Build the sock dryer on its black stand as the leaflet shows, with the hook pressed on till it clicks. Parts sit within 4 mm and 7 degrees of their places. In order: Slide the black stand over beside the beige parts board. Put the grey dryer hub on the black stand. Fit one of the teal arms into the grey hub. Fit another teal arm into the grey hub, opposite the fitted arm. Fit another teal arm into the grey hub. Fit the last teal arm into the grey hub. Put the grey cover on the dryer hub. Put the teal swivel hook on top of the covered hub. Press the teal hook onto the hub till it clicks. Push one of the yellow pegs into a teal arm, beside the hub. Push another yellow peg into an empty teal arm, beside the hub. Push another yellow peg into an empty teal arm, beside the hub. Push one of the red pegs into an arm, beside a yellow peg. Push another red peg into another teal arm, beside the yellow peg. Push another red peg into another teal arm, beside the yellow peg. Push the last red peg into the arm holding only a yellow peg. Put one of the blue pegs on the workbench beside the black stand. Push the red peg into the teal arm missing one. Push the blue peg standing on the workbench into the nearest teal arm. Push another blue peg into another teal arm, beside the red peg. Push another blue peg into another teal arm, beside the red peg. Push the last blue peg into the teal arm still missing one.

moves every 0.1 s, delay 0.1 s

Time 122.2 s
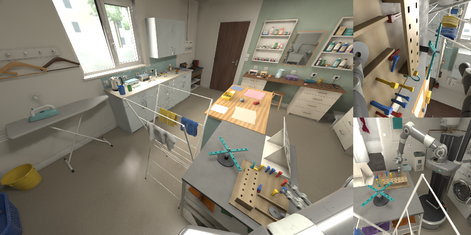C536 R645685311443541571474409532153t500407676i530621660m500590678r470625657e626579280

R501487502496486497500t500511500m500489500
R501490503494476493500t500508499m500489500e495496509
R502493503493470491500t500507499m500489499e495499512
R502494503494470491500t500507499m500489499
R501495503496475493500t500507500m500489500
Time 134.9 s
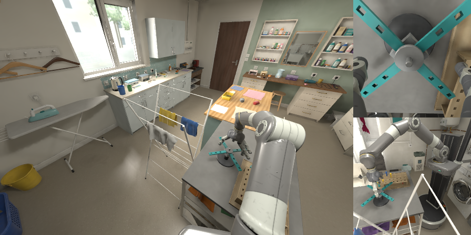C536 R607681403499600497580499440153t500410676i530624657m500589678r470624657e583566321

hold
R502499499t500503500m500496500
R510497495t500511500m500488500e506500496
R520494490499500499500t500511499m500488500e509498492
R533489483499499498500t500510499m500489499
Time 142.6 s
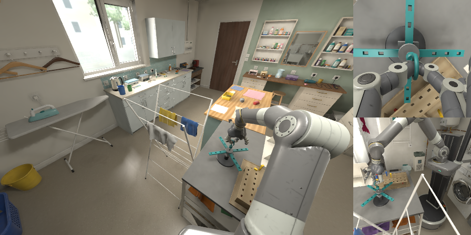C536 R604664403510597520598487512000t500495672i530602674m500508678r470595676e581550303

hold
hold
Rt500522488m500455468
R500501500
R500505500
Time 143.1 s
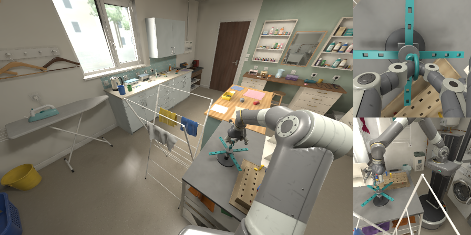C536 R604665403510597522598487512000t500494672i530602674m500509679r470595676e581550303

R500507500
R500509500
R500508500
R500507500
R500505500
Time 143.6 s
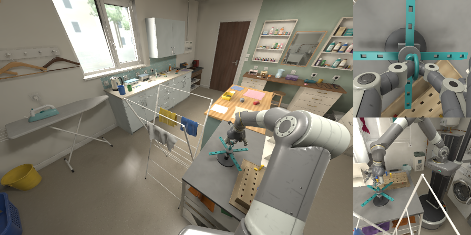C536 R604669403510597521598487512000t500494672i530602674m500509679r470595676e582551305

hold
hold
hold
Rt500520489i500509494m500458471r500502499
Rt500507496i500507495m500475484r500513494
Rt500491502i500515490m500500496r500525485
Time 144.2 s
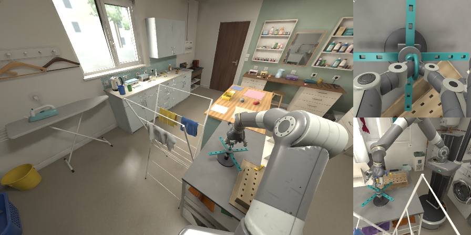C536 R604670403510597522598487512000t500494672i530604673m500508678r470599674e582552305

Rt500483504i500521484m500512500r500519488
Rr500515489
Ri500511491r500510492
Ri500504496
hold
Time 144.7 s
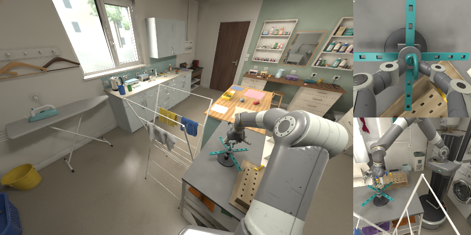C536 R604670403510597522598487512017t500479675i530624658m500519678r470624657e582552305

R501502500497500500500
R503506500491500501500i500504496
R503510501487500501500i500503497
R502511502488500501500
R501511501491500500500
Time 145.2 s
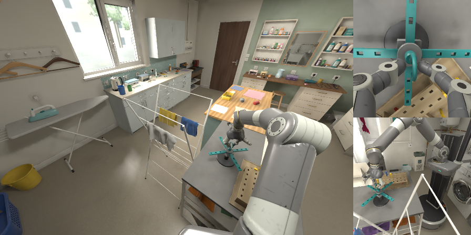C536 R606674403509600504599491514019t500478676i530620661m500519678r470625657e583559313

R501511499i500503497
R500509500499500500500
Ri500503497
Ri500503497
Ri500503497
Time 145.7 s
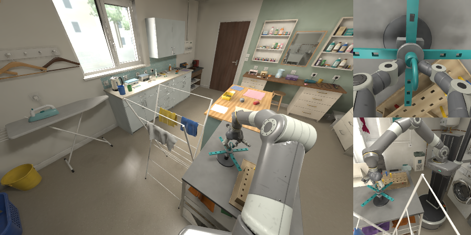C536 R606677403509600502599491514019t500478676i530618663m500519678r470625657e583562316

Ri500503497
Rt500504500i500507494m500495500
hold
Rt500504500m500495500
Rt500504500m500495500
Rt500504500m500495500
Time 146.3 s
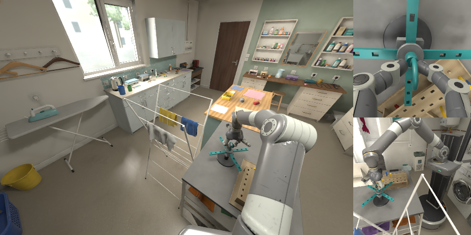C536 R606677403509600502599491514007t500483676i530623658m500513678r470625657e583562316

Rt500504500m500495500
Rt500504500m500499500
Rt500504499m500493497
Rt500515493i500498502m500475487r500496503
Rt500525487i500494505m500460475r500493506
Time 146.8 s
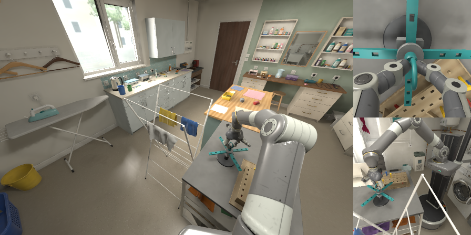C536 R606677403509600502599491514002t500486676i530623658m500510678r470624658e583562316

R500502500t500529483i500491508m500456470r500493506
R500504500i500491507r500492506
R500506500i500492506r500492506
R500509500i500494504r500492506
R500511500t500527485r500492505
